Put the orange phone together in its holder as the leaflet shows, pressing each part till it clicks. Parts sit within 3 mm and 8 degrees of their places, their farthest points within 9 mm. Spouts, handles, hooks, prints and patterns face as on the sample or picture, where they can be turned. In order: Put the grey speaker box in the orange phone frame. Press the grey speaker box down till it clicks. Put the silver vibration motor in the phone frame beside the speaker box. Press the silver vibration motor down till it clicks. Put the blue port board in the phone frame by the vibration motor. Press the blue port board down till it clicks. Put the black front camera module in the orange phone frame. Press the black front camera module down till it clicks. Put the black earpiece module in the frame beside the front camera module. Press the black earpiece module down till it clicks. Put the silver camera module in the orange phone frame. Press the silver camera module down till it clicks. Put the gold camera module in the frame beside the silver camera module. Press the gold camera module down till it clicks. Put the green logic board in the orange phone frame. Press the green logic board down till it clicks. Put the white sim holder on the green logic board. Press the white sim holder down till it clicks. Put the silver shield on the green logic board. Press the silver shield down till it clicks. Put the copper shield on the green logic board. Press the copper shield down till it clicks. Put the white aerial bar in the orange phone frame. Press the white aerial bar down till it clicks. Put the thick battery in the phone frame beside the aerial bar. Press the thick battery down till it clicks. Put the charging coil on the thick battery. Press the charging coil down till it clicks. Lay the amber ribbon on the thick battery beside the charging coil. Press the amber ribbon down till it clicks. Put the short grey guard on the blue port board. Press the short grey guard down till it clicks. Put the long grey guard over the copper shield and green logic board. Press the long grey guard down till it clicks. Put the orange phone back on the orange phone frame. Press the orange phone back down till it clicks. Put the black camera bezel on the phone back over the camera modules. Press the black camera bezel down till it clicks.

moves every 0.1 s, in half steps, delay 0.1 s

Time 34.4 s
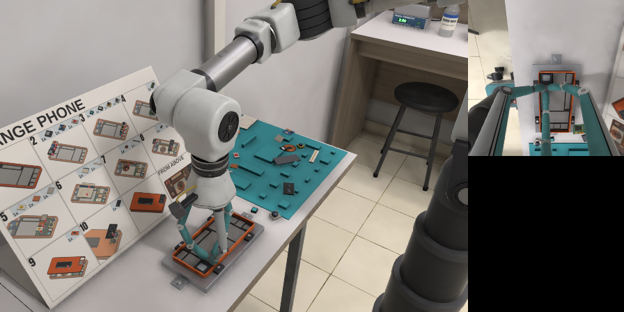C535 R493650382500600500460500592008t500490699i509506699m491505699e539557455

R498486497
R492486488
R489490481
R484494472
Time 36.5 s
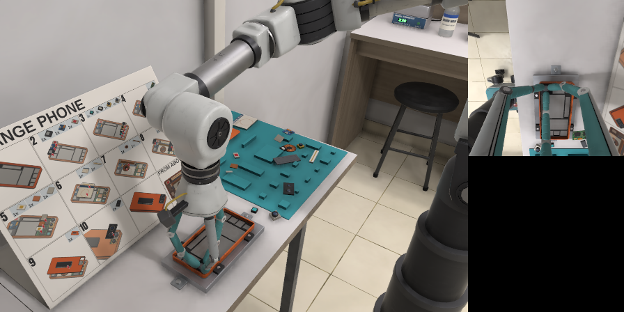C535 R489650377500600500460500592009t500489700i509506699m490506699e537557448

R502420496i501499500m500499500
R504434499t500501499i499501499m500501499
Rt500502498i499502498
Rm500502499
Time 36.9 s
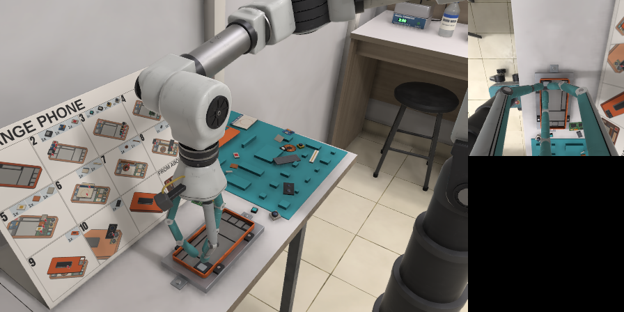C535 R489640377500600500460500592009t500488701i510504701m491504701e536552451

hold
hold
hold
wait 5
R508498509
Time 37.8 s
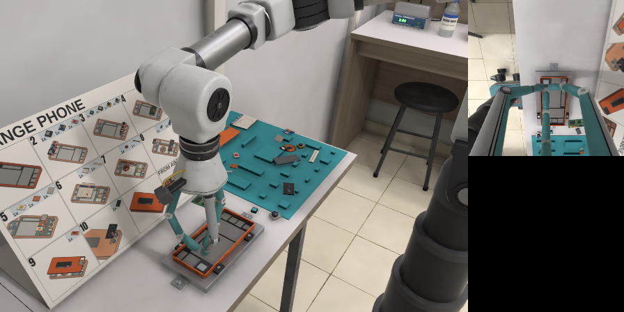C535 R489639377500600500460500592009t500489699i509506699m491506700e536551452

R516498520
R522498529
R525506529
R519542521
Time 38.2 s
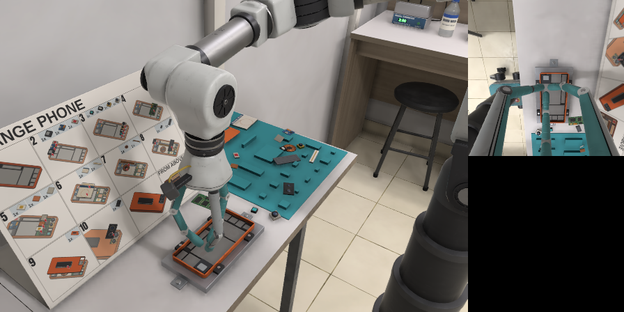C535 R491639380500600500460500592009t500489699i509506699m491506700e536551455

R511576512
R505574504
R502548499
R499518496
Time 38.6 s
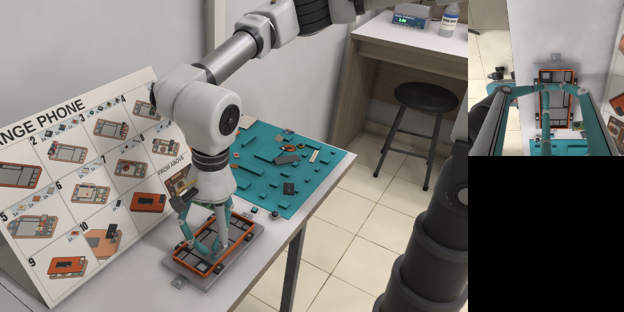C535 R493648383500600500460500592009t500489699i509506699m491506700e538555457

R498506494
R497500492
R497500492
hold
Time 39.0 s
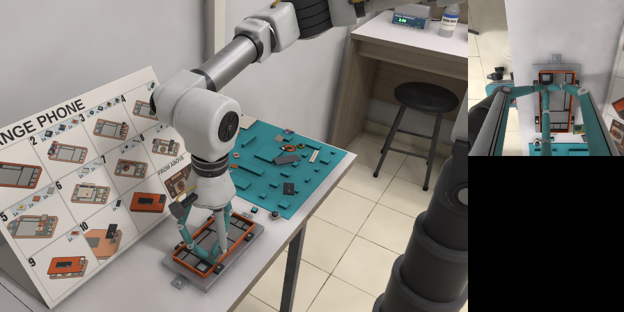C535 R493650382500600500460500592008t500490699i509506699m491506700e538556456

R497498495t500498501
R498492497
R498486497i501499501
R494486487
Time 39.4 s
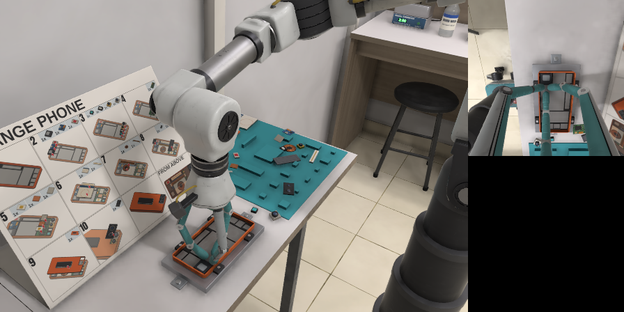C535 R493650382500600500460500592008t500490699i509506699m491506700e538556455

R488490479
R482494471
R480496470t500501500
R484502477
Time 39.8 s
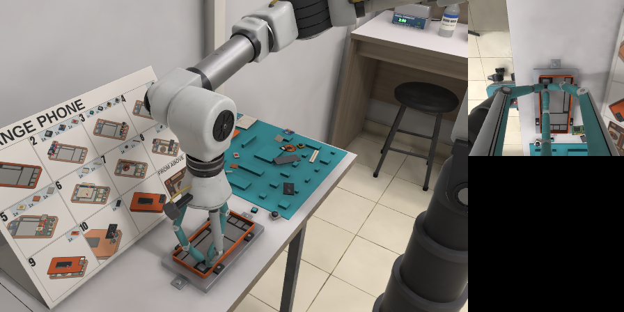C535 R491648379500600500460500592010t500489700i510505700m491506700e537555453

R493508486
R498520494
R501528497
R502534499i500500499
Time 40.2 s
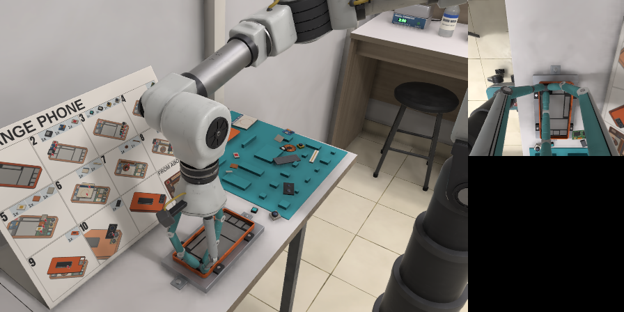C535 R489650377500600500460500592009t500490700i509505700m490506700e537556449

R502544499t500499500
R501546502i500499500
Rm500498501
Rt500497502i500498502
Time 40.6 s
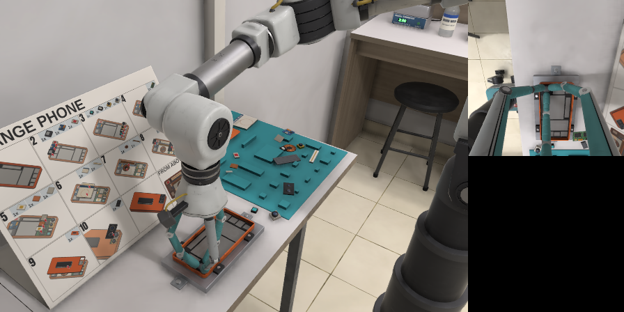C535 R489650377499600499460500592009t500491698i509507698m490507698e537557449

Rm500497502
Rm501497503
Rt500496503i500498503
R501530502
R500504500i500498503
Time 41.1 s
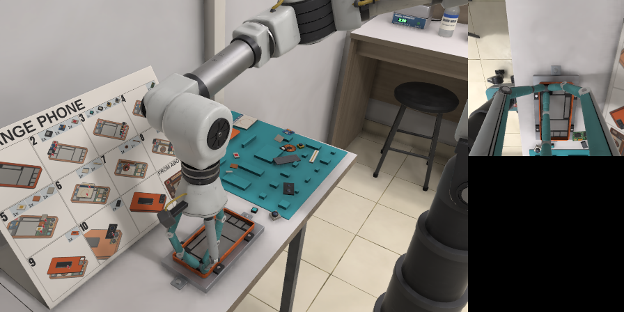C535 R489650377499600499460500592009t500490698i509506698m490506698e537557448

R502472499e500490514
R502434499i501499502m500498502
R503420498i501500500m500499500
R504434499t500502499i500501499m500501499
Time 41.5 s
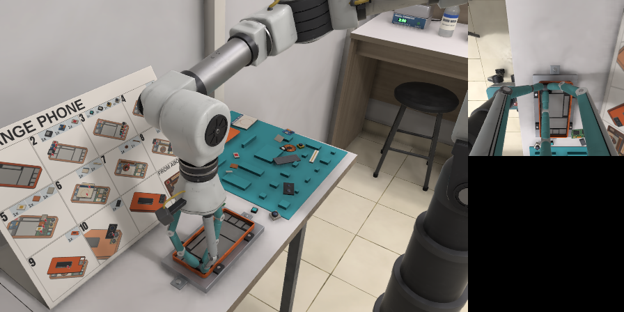C535 R489647377500600500460500592010t500487701i510504701m491504701e536555449

Ri500501498
Rt500502499
hold
hold
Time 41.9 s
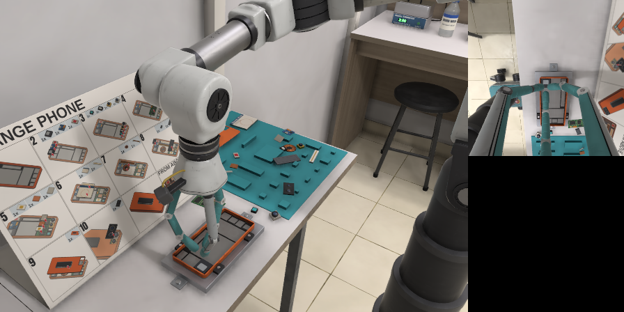C535 R489639377500600500460500592009t500489700i510505700m491505700e536551452

hold
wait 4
R508500509
R518500519
R525498529
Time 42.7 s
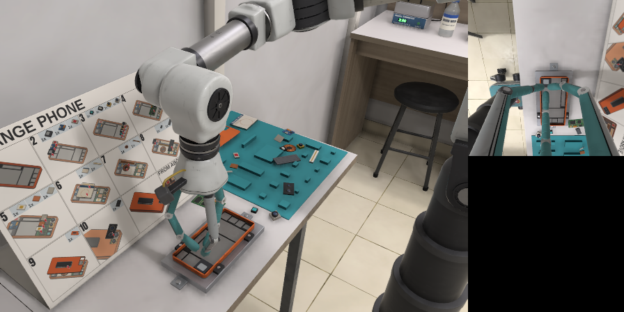C535 R489639378500600500460500592009t500489700i510505699m491505700e536551452

R526504531
R519540524
R511576512
R505574504
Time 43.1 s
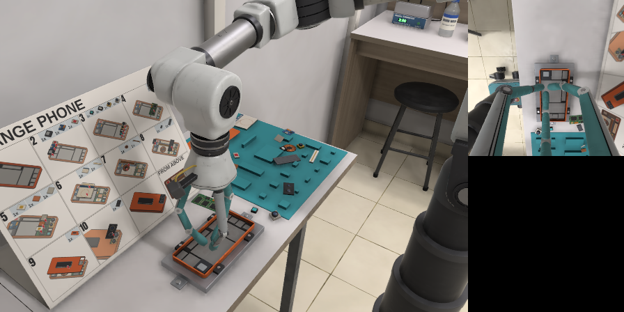C535 R493642382500600500460500592009t500489700i510505699m491505700e538552457

R502548499
R499518496
R498504494
R497500492
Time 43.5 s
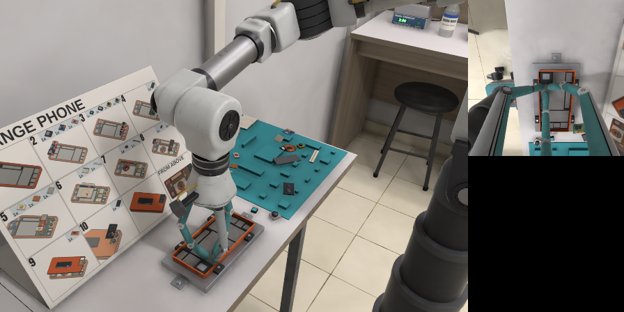C535 R493650383500600500460500592008t500490700i510505699m491505700e539557456

R497500492t500499500
R497500492
R498498494
R499492496t500498500
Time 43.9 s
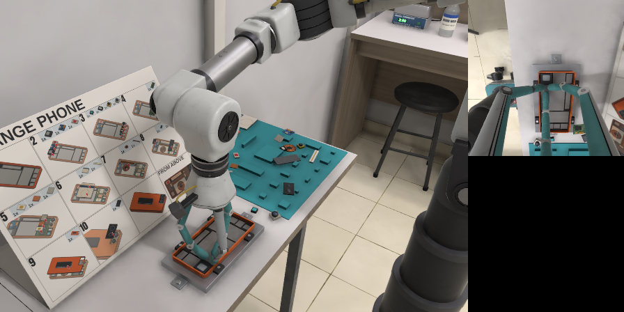C535 R493650382500600500460500592008t500490699i509506699m491505700e539557455

R499486496
R492486488
R486490480
R482494474
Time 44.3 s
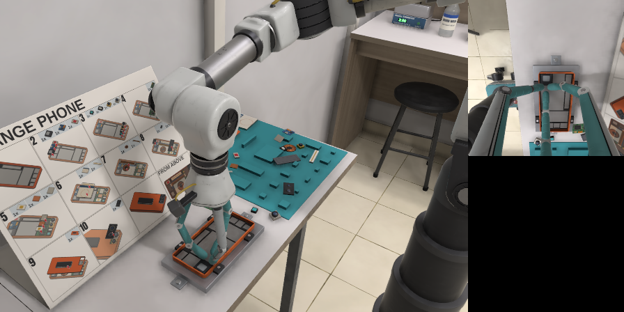C535 R492649381500600500460500592009t500488699i509505699m491505700e538556455

R481496469t500501500
R487502477
R493508486
R497520495
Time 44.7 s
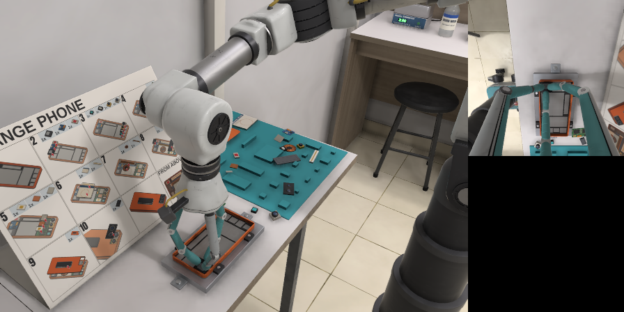C535 R489648377500600500460500592009t500489699i510505699m491505700e537556450

R501528497
R502534499
R502544499
R500544500t500499501i500500501m500500501
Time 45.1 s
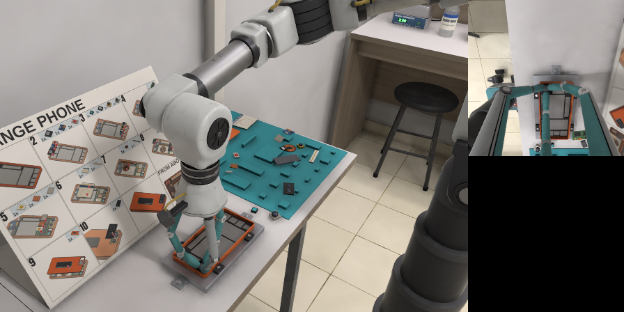C535 R489650377500600500460500592008t500490699i510506699m491506699e537557449

R500544500
Rt500498502i500499502
Rt500497502m500499502
Rm500499503
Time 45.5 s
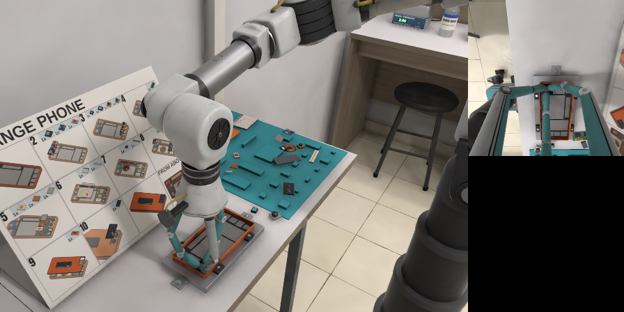C535 R489650377500600499460500592009t500491698i509507698m491506698e537557449

Rt500496503i500498503
R500530500
R500504500m499498503
R500472500t500495503
R502434499m499499502
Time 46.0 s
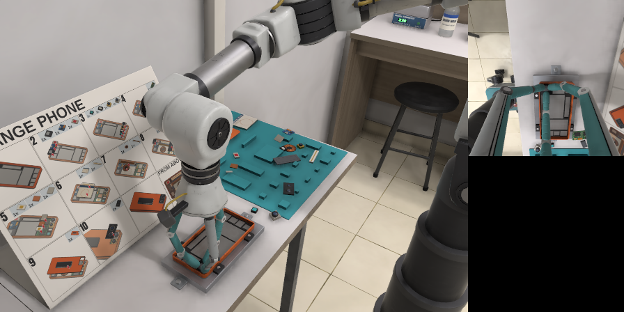C535 R489650377500600500460500592008t500490700i509506699m491505699e537557448

R502420496t500498501
R504434499t500502498i500500499m501501499
Rt500503498i500501499
Ri500501499
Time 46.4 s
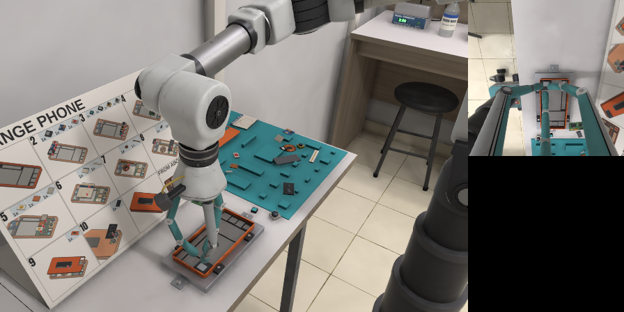C535 R489640377500600500460500592010t500487701i509505701m490505701e536552451

Rm500500499
hold
hold
hold
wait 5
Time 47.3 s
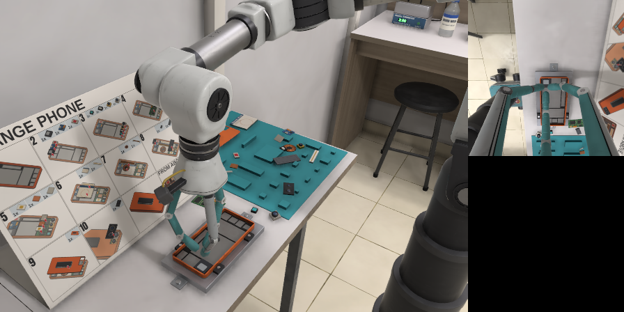C535 R489639377500600500460500592009t500489700i509506700m491505699e536551452

R506498520500498500500t500496500i504502500m496503500
R511496544
R518494582500494500500
R522494611500492500500
R526496630500488500500
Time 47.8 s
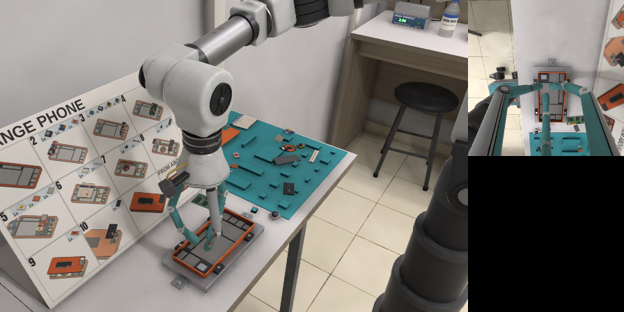C535 R490639383500600500459500591017t500485700i513507700m487508699e537550457

R528498636500488500500e556496614
R529500638500486500500
R529500638500486500500
R529500638502486499500
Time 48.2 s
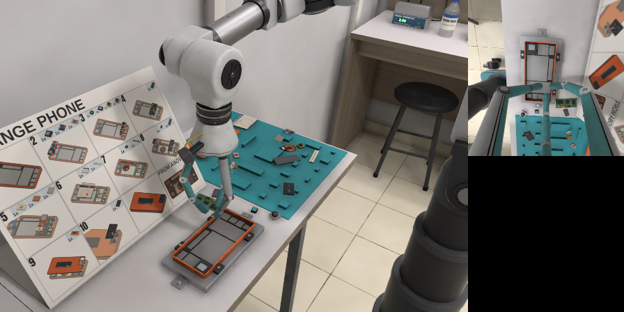C535 R494638405499600500453500588018t500485700i513508700m487508699e546549476

R528502636502486499500
R528502636502486499500
R528504636502486499500
R529504635502486499500
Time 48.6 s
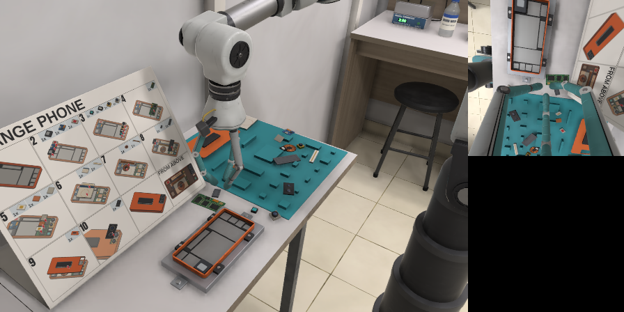C535 R498639425499600500447500585018t500485700i513508700m487508699e557547492

R529504635500486500500
R529504635500488500500
R528506636500488500500
R526506630502488499500
